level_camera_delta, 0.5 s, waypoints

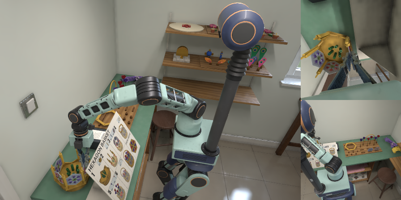R -285 827 643, 0 99 -14, 100 -1 -7, 4. Base. Camera 970, 3 55 83, 100 -6 0

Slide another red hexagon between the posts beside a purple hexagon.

R500519500500500501496 B500500500
